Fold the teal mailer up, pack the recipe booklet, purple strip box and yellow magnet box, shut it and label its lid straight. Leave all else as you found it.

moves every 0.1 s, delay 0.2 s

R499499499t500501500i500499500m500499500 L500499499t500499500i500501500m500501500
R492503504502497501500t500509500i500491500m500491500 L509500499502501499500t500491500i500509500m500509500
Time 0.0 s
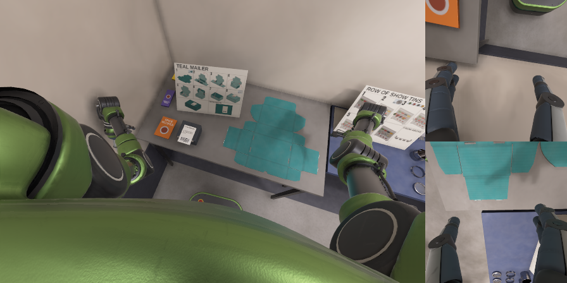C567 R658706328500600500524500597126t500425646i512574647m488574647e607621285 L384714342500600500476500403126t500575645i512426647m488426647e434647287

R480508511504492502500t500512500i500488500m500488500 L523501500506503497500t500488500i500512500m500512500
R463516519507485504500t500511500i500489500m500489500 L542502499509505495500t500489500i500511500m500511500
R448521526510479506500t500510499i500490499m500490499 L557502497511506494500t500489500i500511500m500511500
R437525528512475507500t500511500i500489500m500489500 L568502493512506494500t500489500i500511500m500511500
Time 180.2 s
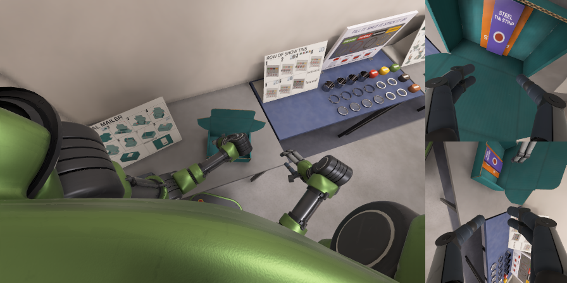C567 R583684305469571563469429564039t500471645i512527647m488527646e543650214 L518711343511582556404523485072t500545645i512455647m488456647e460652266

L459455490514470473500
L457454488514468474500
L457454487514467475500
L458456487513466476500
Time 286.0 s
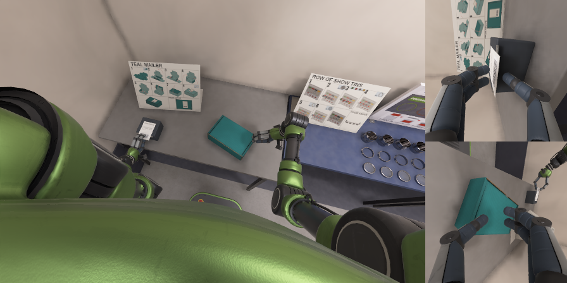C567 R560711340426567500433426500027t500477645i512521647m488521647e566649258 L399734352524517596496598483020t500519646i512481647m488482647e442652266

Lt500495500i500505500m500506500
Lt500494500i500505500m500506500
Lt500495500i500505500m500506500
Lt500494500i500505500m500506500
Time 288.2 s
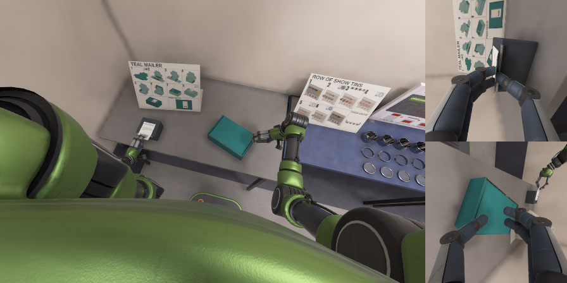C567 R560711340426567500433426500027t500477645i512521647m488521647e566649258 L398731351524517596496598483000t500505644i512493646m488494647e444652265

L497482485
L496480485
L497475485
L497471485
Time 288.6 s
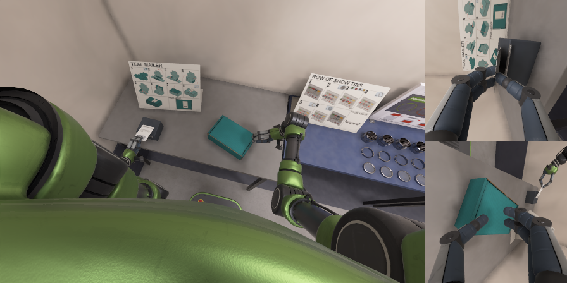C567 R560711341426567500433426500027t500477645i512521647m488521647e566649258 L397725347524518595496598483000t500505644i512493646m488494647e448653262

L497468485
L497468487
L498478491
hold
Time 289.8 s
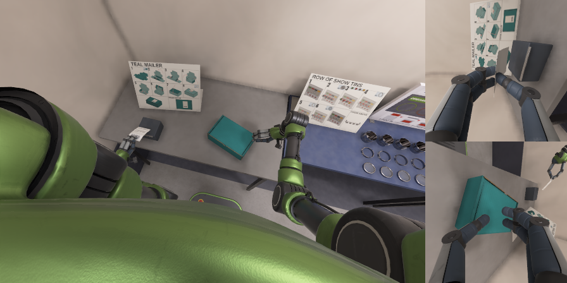C567 R560711343424565503436424511019t500481645i512517647m488517647e567649260 L397710342525519595496598482000t500505644i512493646m488494647e457653258

R502502522474535511500t500501500i500499500m500499500 L546476533490504499500
R501501517475534510500m500501500 L545479530491504500500
R500501513475533510500i500503501m500503501 L540485523493503501500
R500501510476532510500 L534489519495502501500
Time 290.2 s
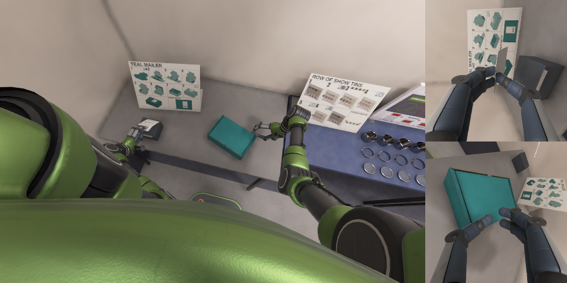C568 R560712353420557518462428558011t500486644i512514646m488513646e571643273 L411702353528530591496595470000t500505644i512493646m488494647e460652253

R500500509477532510500 L532492516496502501500
R500501508476533510500 L535493516497503502500
R500500507475534511500 L542493516497503503500
R500501504475535511500 L551493517498503503500
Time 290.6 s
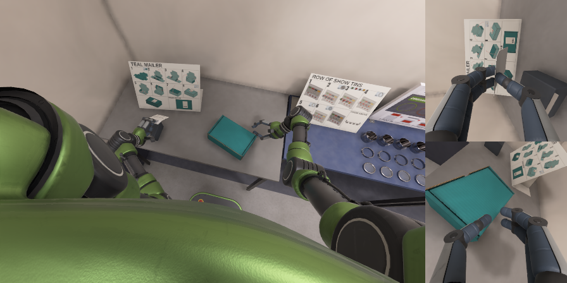C567 R561712358424555533499447585015t500484645i512516647m488515647e575640279 L424699361530537588494593463000t500505644i512493646m488494647e460652249

R500501502476534511500 L560493516498504504500
R499501499477532510500 L566494514499505504500
R499500499478531510500 L570495511501505504500
R499500497478530510500 L572497507503505503500
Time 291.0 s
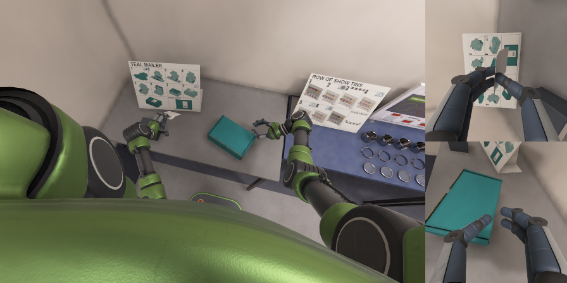C567 R561713360433558547541477588015t500483645i512516647m488515647e576641276 L442697367531541586488591461000t500505644i512493646m488494647e457652245

R499500496477532511500 L573500503504506502500
R499500494476534511500 L573502498505506501500
R498500492476534511500 L572504493506507500500
R498500490476534511500 L571506488506507499500
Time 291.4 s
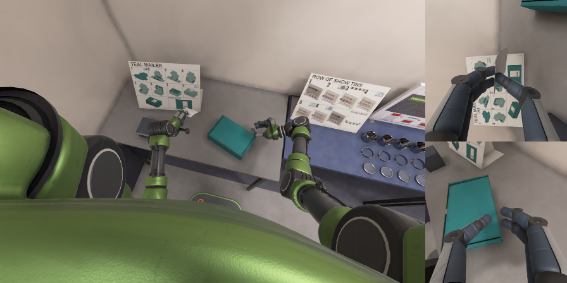C567 R561714360445565553573506568015t500483645i512516647m488515647e574644270 L468696370534540585482592464000t500505644i512493646m488494647e452651243

R498500489477533511500 L570508483507507497500
R498500488477533511500 L569511479507508496500
R499500486477533511500 L567513475507508495500
R499500483476534511500 L564516472506509494500
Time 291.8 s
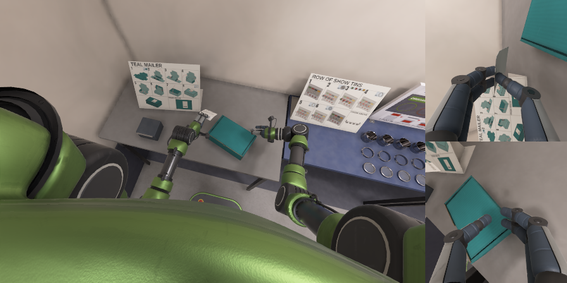C567 R561714357458575552591531528015t500483645i512516647m488515647e569649259 L493698366541533585481594473000t500505644i512493646m488494647e446651243

R498500480476534511500 L560520469505509493500
R498500476475535511500 L555523468505509493500
R498501470474537512500 L545523470504508494500
R498501467474537512500 L535520475503506495500
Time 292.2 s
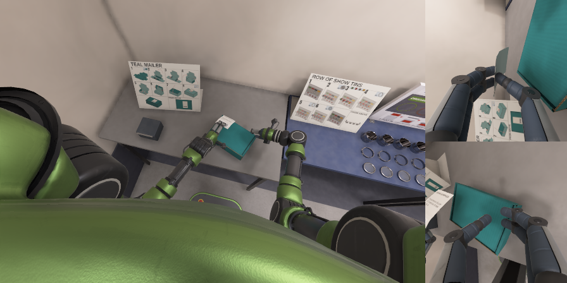C567 R560715351468584543587544478015t500483645i512516647m488515647e564652247 L516704357551523583485597482000t500505644i512493646m488494647e441651246

R498500475481527509500 L521513484501504497500
R499499487
hold
hold
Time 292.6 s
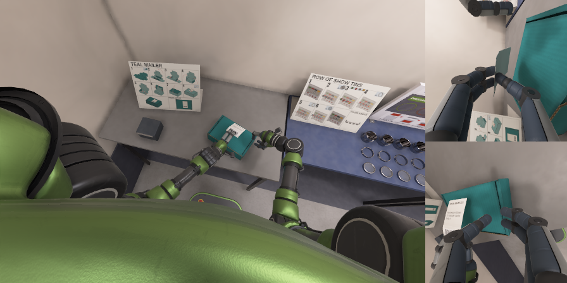C567 R560715341471591530565542436015t500483645i512516647m488515647e559653235 L528710349557518580490598486000t500505644i512493646m488494647e441652250

hold
hold
hold
L499499498t500483491i500516492
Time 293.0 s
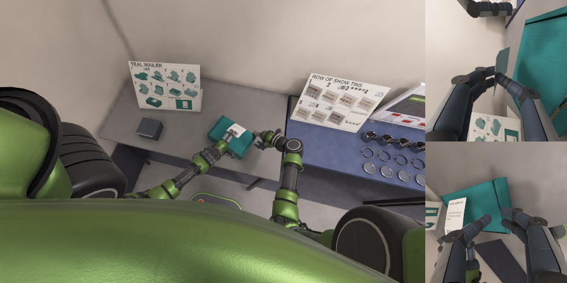C567 R560715341471591529563541434015t500483645i512516647m488515647e558653233 L528710349558518580490598485000t500505644i512493646m488494647e441652250

hold
hold
hold
L499510499
L499519499
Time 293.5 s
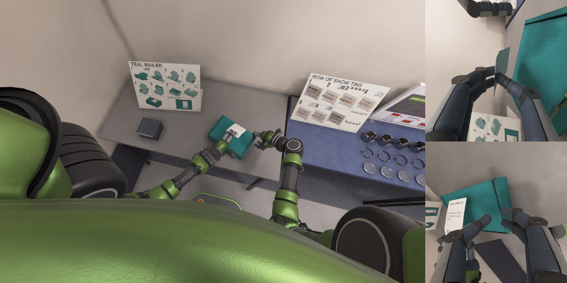C567 R560715341471591529563541435015t500483645i512516647m488515647e558653234 L528710349558518580490598486000t500505644i512493646m488494647e441652250

L499523499
L499519499
L499515498498500501500
L498513498496500503500
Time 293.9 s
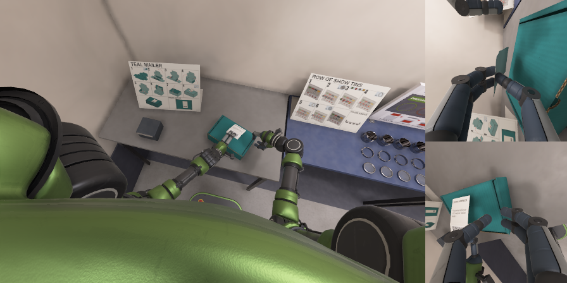C567 R560715341471591529563541435015t500483645i512516647m488515647e558653234 L528715349558518580490598486000t500505644i512493646m488494647e442652251

L498510497493500505500
L498509497491500507500
L498508497490500507500
L498507497490500507500
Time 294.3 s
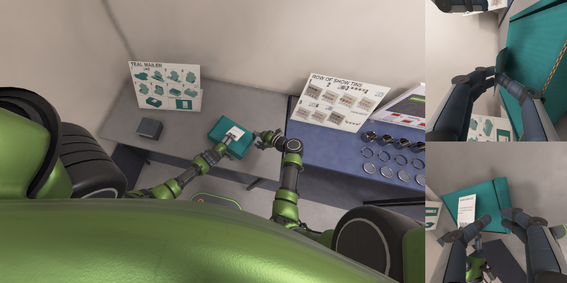C567 R560715341471591529563541435015t500483645i512516647m488515647e558653234 L527720349557523579487597482000t500505644i512493646m488494647e444652253

L498506497490500507500
R498500500500500499500 L499505497490500508500
R490502509498500498500 L499505498489500508500
R480505518496500496500 L500505499489500508500
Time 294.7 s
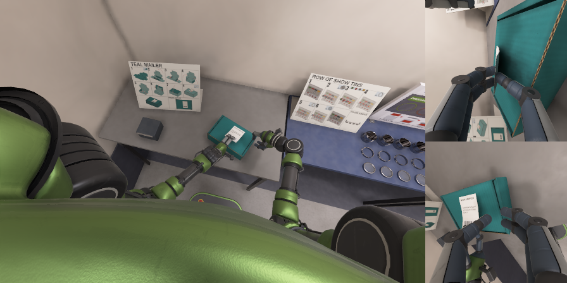C567 R560715341471591529563541435015t500483645i512516647m488515647e558653234 L527724348555537575479593470000t500505644i512493646m488494647e445652254

R471507527494500494500 L500505500490500507500
R467509530493500494500 L500504500491500507500
R466509532494500494500 L499503500493500505500
R466509532494501494500
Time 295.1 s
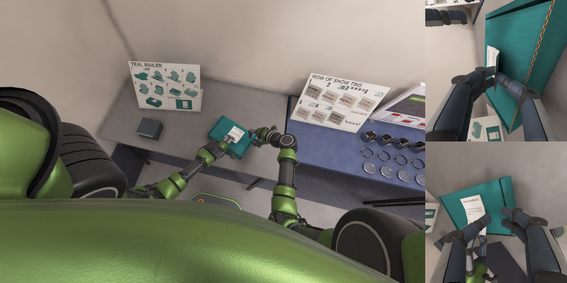C567 R555717346475593525565536433015t500483645i512516647m488515647e559653238 L527726347551551569470586459000t500505644i512493646m488494647e448653257

R467509531494501493500
R469510528494500494500
R477514519496500496500
R487518510498500498500 L500499499
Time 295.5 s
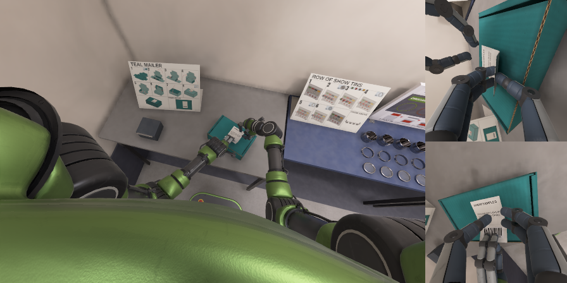C567 R543721357483597517567525430015t500483645i512516647m488515647e559651251 L526727347548558566466582453000t500505644i512493646m488494647e450653258

R495518502
R499516500
R500513499
R500513498
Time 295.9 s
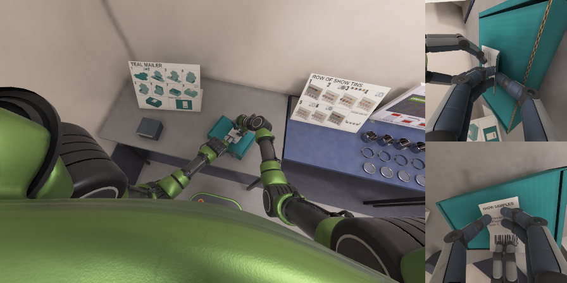C567 R537727362487598513568519429015t500483645i512516647m488515647e558649260 L527727347548558566466582453000t500505644i512493646m488494647e450653258

R500512498
Ri500504502m500504501
Ri500506503m500505502
Ri500507504m500507503
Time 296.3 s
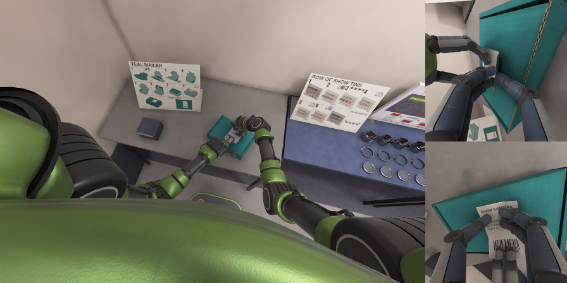C567 R537729364487598514568519429012t500483645i512512644m488512644e558649262 L527727348548557566466582454000t500505644i512494646m488494647e450653260

Ri500509505m500508504
Ri500510505m500508505 Lt500488494i500512494m500514493
R499510499i500510506m500509505 L500498501t500496498i500504498m500505498
Ri500511506m500510505 L500496502t500501500i500499500m500499500
